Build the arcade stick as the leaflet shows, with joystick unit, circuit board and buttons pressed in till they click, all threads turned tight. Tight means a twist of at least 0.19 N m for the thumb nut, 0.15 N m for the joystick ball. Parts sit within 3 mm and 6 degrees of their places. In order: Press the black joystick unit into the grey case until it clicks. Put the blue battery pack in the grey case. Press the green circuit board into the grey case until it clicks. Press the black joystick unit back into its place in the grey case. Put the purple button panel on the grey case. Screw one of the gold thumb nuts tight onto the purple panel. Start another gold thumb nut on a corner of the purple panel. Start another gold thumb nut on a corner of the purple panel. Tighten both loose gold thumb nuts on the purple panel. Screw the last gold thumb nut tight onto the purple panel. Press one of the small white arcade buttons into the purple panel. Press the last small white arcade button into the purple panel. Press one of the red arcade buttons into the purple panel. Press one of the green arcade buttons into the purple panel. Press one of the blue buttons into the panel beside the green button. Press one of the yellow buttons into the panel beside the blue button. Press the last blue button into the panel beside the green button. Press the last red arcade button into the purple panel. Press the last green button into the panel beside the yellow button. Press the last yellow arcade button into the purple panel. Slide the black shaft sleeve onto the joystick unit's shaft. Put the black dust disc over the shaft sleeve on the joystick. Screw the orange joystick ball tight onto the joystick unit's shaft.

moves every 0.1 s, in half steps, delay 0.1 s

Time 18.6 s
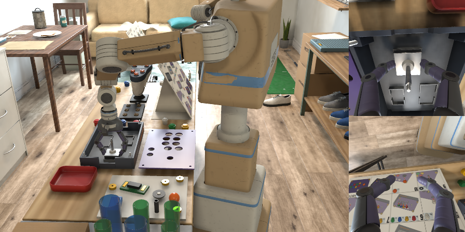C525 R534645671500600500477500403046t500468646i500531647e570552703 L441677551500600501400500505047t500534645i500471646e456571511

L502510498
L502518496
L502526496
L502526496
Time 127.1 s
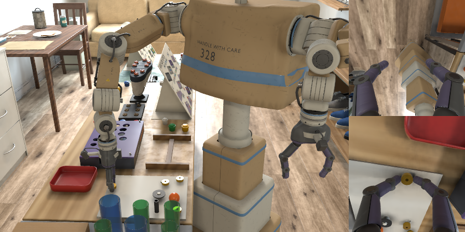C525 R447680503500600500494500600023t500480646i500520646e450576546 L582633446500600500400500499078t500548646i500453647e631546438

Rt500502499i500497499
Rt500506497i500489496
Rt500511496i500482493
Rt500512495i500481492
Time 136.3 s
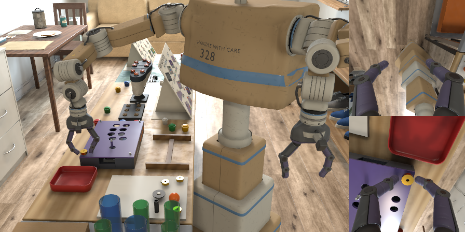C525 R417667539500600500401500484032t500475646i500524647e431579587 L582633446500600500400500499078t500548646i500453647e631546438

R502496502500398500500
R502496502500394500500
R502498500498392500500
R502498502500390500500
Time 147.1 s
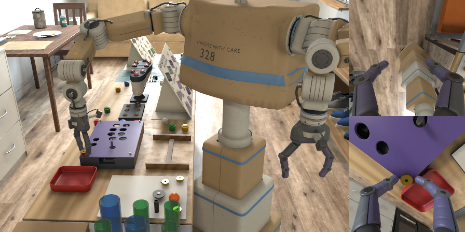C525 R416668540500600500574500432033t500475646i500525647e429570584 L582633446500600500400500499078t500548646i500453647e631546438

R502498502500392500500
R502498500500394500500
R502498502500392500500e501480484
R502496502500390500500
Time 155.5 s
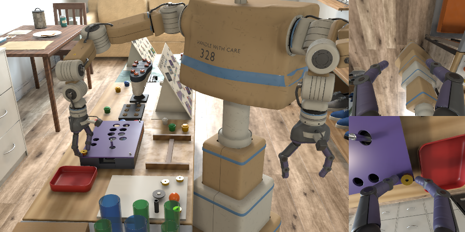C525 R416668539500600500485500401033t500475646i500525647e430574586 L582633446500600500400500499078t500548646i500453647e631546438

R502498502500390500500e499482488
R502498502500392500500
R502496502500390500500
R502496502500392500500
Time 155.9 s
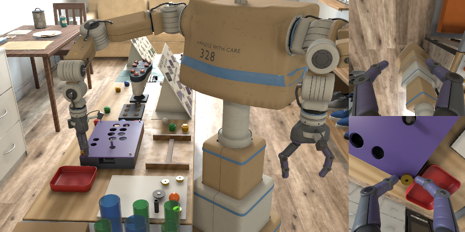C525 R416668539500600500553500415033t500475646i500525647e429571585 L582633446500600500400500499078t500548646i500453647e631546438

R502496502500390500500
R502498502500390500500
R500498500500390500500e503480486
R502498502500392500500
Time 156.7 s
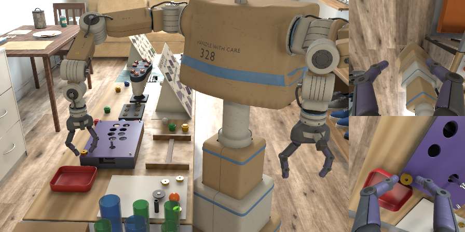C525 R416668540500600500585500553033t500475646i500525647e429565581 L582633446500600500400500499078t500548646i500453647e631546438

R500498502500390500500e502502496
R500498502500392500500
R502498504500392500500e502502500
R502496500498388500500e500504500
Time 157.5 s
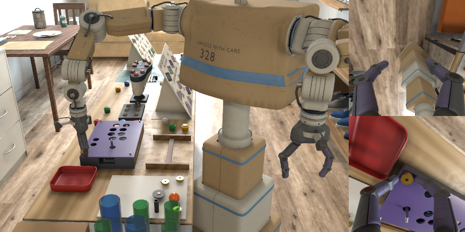C525 R416668540500600500456500590033t500475646i500525647e429563581 L582633446500600500400500499078t500548646i500453647e631546438

hold
Rt500505500i500495500
hold
Rt500505500i500495500
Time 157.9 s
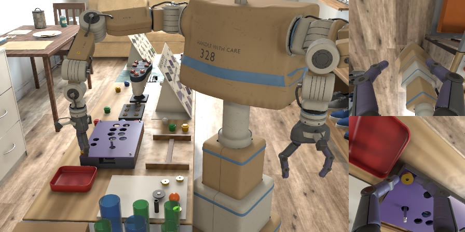C525 R416668539500600500454500589026t500479646i500521647e429563580 L582633446500600500400500499078t500548646i500453647e631546438

Rt500505500i500495500
Rt500505500i500495500
Rt500503499i500496499
Rt500507497i500488496
Rt500512495i500481492
R500498502500506500500t500513495i500480492
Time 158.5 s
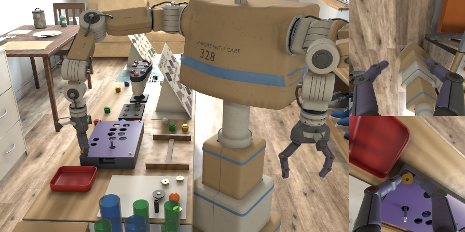C525 R416668539500600500454500589021t500482646i500519647e429563580 L582633446500600500400500499078t500548646i500453647e631546438

R502498502500544500500t500514495i500480492
R502498502500584500500
R502498502500604500500
R502496502500606500500
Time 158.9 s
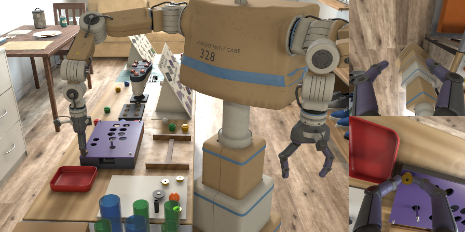C525 R416668539500600500492500600019t500482646i500518646e429565581 L582633446500600500400500499078t500548646i500453647e631546438

R502496502500608500500
R502498502500610500500
R502498502500608502500
R502498502500608502500
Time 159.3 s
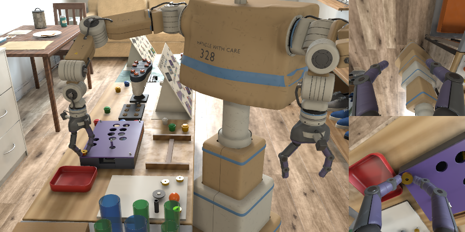C525 R416668539500600500565500576019t500482646i500518646e429569583 L582633446500600500400500499078t500548646i500453647e631546438

R502498502500606500500
R502498502500610498500
R502498502500610500500
R502496502500608500500
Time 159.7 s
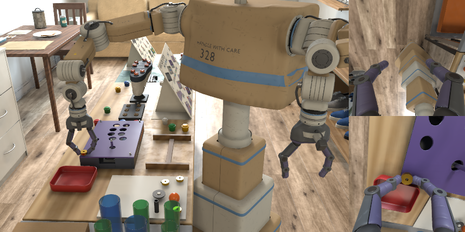C525 R416668539500600500600500509019t500482646i500517646e429572585 L582633446500600500400500499078t500548646i500453647e631546438

R502498502500608500500
R502498502500608500500
R502496502500610500500e504510500
R502498504500608500500
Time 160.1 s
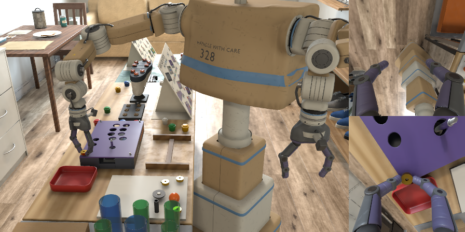C525 R416668539500600500570500429019t500482646i500518646e430576586 L582633446500600500400500499078t500548646i500453647e631546438

R502498502500608500500
R502498502500602500500e502502498
R502496502498568500500
hold
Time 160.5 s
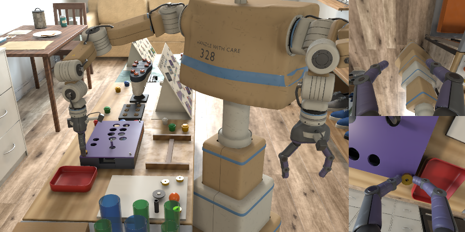C525 R416668540500600500515500401019t500482646i500517646e430578586 L582633446500600500400500499078t500548646i500453647e631546438

R502498502500504500500
hold
hold
Rt500517493i500476490
R502496502500504500500t500526486i500463479
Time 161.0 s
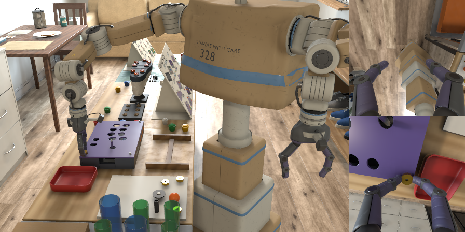C525 R416668540500600500510500401018t500483646i500518646e430577586 L582633446500600500400500499078t500548646i500453647e631546438

R502496502500524500500t500531482i500457472
R502496502500546500500t500532482i500456472
R502496502500558500500t500531482e500496494
R502496502500558500500i500456471
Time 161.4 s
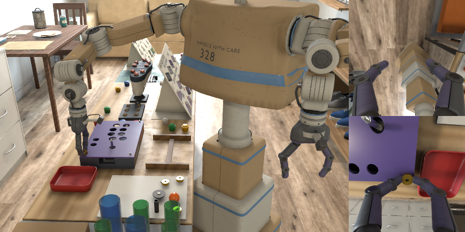C525 R416668540500600500489500401017t500484645i500517646e430578586 L582633446500600500400500499078t500548646i500453647e631546438

R502496500500558500500
R502496502500556500500
R502496502500538500500
hold
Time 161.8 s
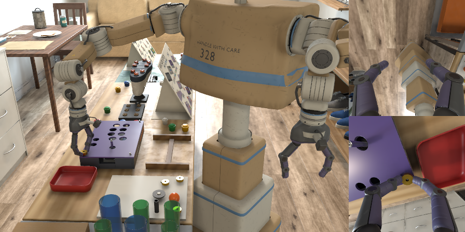C525 R416668540500600500452500412017t500484645i500517646e430578586 L582633446500600500400500499078t500548646i500453647e631546438

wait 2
Rt500516493i500475489
Rt500499500i500499500
Rt500498500i500502500
Rt500496500i500504500
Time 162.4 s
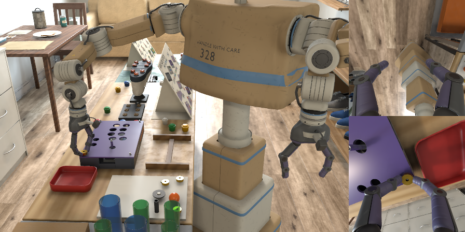C525 R416668540500600500450500413019t500483645i500518647e430578587 L582633446500600500400500499078t500548646i500453647e631546438

Rt500492500i500507500
Rt500492500i500508500
Ri500505500
Rt500498500i500502500
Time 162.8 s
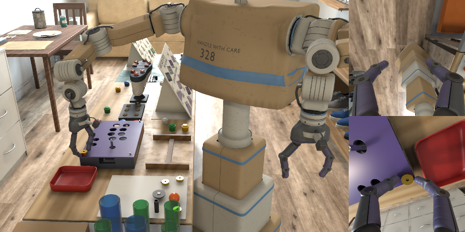C525 R416668540500600500449500414033t500475646i500525647e430578586 L582633446500600500400500499078t500548646i500453647e631546438

R502488500e498486496
R502472500e494470496
R500460502e494466500
R502456502e494464498
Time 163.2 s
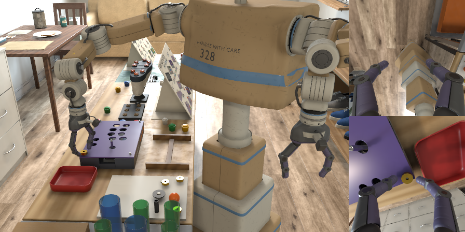C525 R416666540500600500449500414038t500473646i500527647e430575587 L582633446500600500400500499078t500548646i500453647e631546438

R502464502e496472498
R502480502
R502492502500500500500
hold
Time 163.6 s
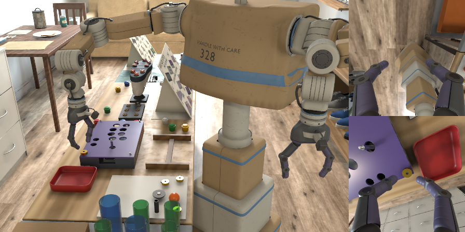C525 R416659540500600500449500414038t500473646i500527647e429570587 L582633446500600500400500499078t500548646i500453647e631546438

hold
R514496495500484500500e501488488
R529494490500468500500e501484486
R535492488500460500500e501488484
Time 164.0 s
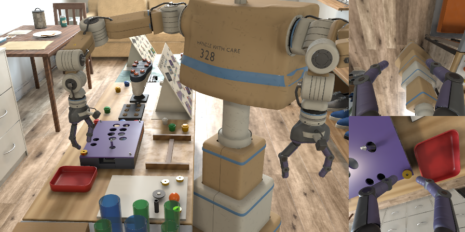C525 R418659539500600500456500410038t500473646i500527647e429569587 L582633446500600500400500499078t500548646i500453647e631546438

R535492488500460500500e501488482
R535492486500460500500e503482482
R533492486500460500500e503488480
R533494488500460500500e503494480
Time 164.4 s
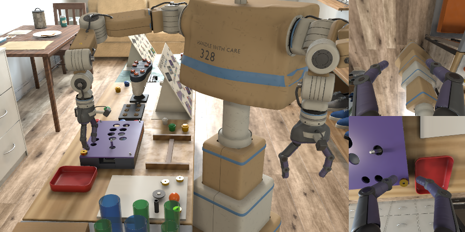C525 R425658536500600500483500401038t500473646i500527647e429566584 L582633446500600500400500499078t500548646i500453647e631546438

R535496488500460500500e503498478
R535496488500460500500e505494482
R535496488500460500500
R535496486500460500500
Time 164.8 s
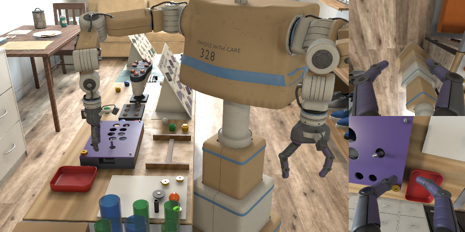C525 R433657532499600500516500401038t500473646i500527647e430564580 L582633446500600500400500499078t500548646i500453647e631545438

R535498488500460498500
R533496488500460498500
R535498486500460500500
R535498486500460500500
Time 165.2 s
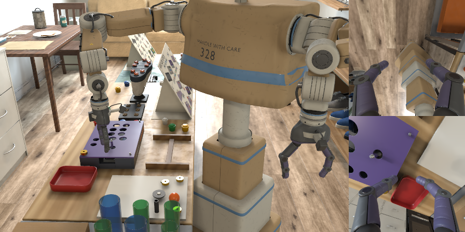C525 R440657529500600500544500410038t500473646i500527647e431564576 L582633446500600500400500499078t500548646i500453647e631545438

R535498488500460500500
R533498488500460500500
R533500488500462500500
R533500488500462500500
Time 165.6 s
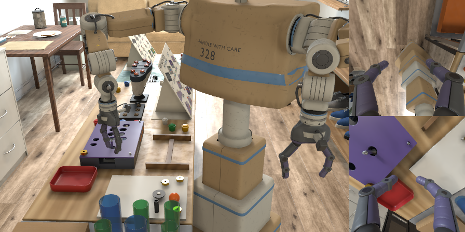C525 R446657526500600500565501424038t500473646i500527647e432564572 L582633446500600500400500499078t500548646i500453647e631545438

R533502488500460500500e512494473
R533502488498460500500
R533500488498460500500
R533502488500462500500
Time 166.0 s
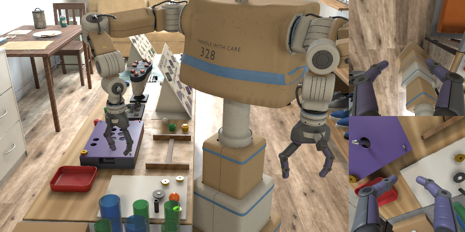C525 R454658523499600500586500449038t500473646i500527647e434563566 L582633446500600500400500499078t500548646i500453647e631545438

R533502488500460500500
R533502488500460498500
R535502488500460498500
R533502488500460500500
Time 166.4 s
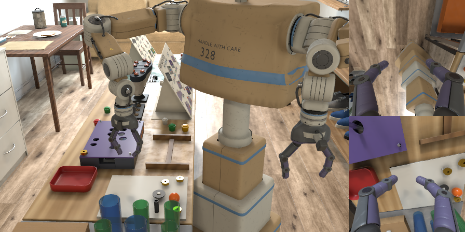C525 R459659520500600500596500472038t500473646i500527647e437563562 L582633446500600500400500499078t500548646i500453647e631545438

R533504488500460500500
R533504488500462500500
R533506488500460500500
R531506488500460500500
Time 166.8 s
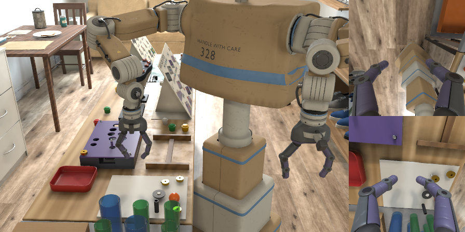C525 R466660517500600500600500501038t500473646i500527647e440564556 L582633446500600500400500499078t500548646i500453647e631545438

R533506490498460500500
R533504490498462500500
R533506490500462500500
R531506488500460500500
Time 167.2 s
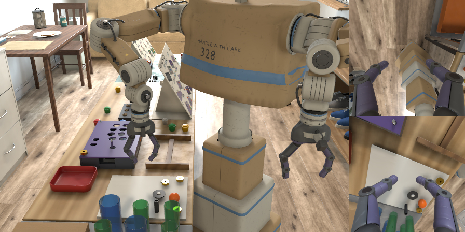C525 R473662514500600500595500530038t500473646i500527647e444565551 L582633446500600500400500499078t500548646i500453647e631545438

R531506488500460500500
R531508490500462500500
R531508490500462500500
R533508488498460500500
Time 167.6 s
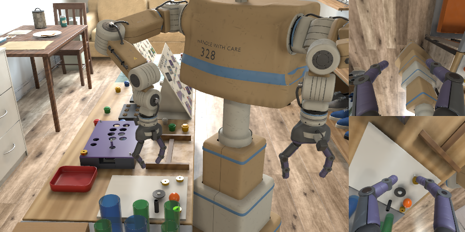C525 R481664510500600500581500559038t500473646i500527647e451566544 L582633446500600500400500499078t500548646i500453647e631545438

R531508488498460500500
R531508490500460500500
R531510490500460500500
R531510488500460500500
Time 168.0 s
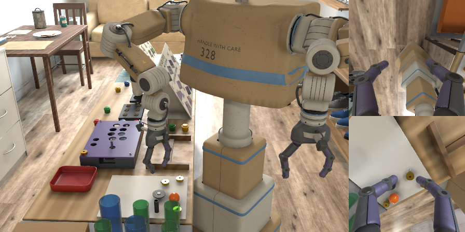C525 R486666508500600500563500578038t500473646i500527647e455566540 L582633446500600500400500499078t500548646i500453647e631545438

R529510490498464500500
R518504495498478500500
R506500500500492500500
hold
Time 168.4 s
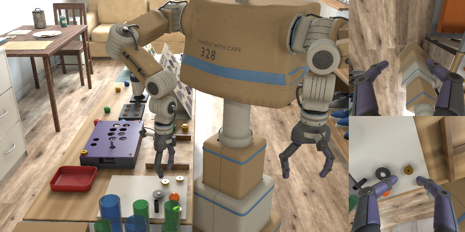C525 R491668505500600500546500589038t500473646i500527647e460567537 L583633446500600500400500499078t500548646i500453647e631545438

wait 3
R500498504
hold
hold
R500498504
hold
hold
R500516506
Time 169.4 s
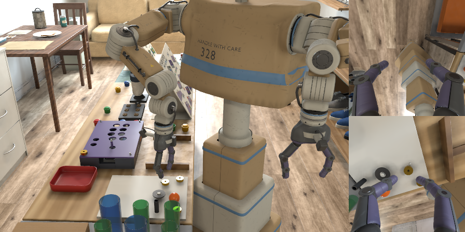C525 R491668506500600500546500589038t500473646i500527647e460567537 L582633446500600500400500499078t500548646i500453647e631545438

R500534508
R500544508
R500540508
R500530508498500500500
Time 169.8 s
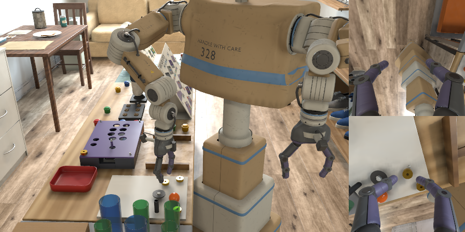C525 R491676507500600501546500589038t500473646i500527647e461574537 L582633446500600500400500499078t500548646i500453647e631545438

R500518506
hold
hold
hold
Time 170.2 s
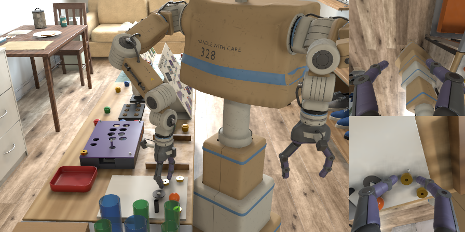C525 R491679507500600500545500589038t500473646i500527647e461575537 L582633446500600500400500499078t500548646i500453647e631545438

Rt500504500i500495500
hold
Rt500504500i500495500
Rt500504500i500495500
Rt500504500i500495500
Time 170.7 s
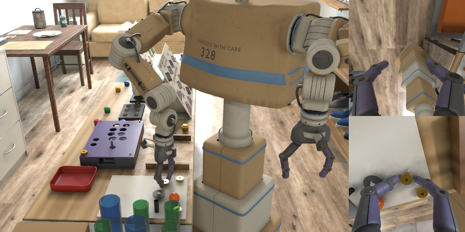C525 R491679507500600500545500589029t500477646i500523647e461575537 L582633446500600500400500499078t500548646i500453647e631545438

Rt500504500i500495500
Rt500499500i500498500
Rt500504498i500493497
Rt500509497i500485494
Rt500514495i500481492
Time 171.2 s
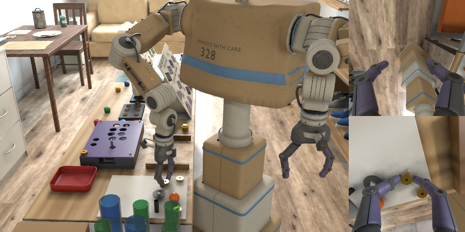C525 R491679507500600500545500589022t500479645i500518646e461575537 L582633446500600500400500499078t500548646i500453647e631545438

hold
R500494504
R500488504i500482493
R500478502
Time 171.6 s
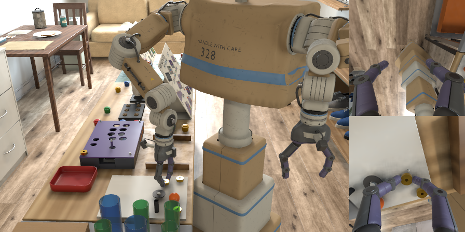C525 R491679507500600500545500589020t500481645i500517646e461575537 L582633446500600500400500499078t500548646i500453647e631545438

R498466502500496500500
R494454500500490500500
R488454495500480500500
R478462491500472500500
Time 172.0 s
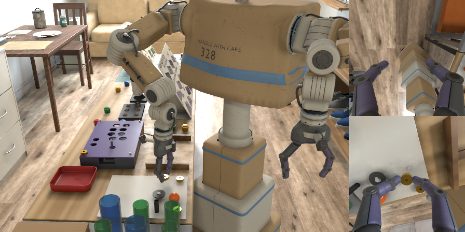C525 R490672507500600499541501591020t500481645i500517646e459569537 L582633446500600500400500499078t500548646i500453647e631545438

R473468486500466500500
R469472484500464500500
R469474484500464500500
R467474486500464500500
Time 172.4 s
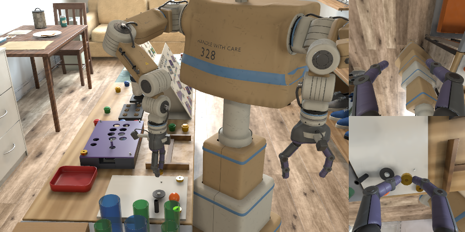C525 R485666503500600500518500598020t500481645i500517646e457563538 L582633446500600500400500499078t500548646i500453647e631545438

R467474486500464500500
R469474486500464500500
R469472484500462500500
R469474486500464500500
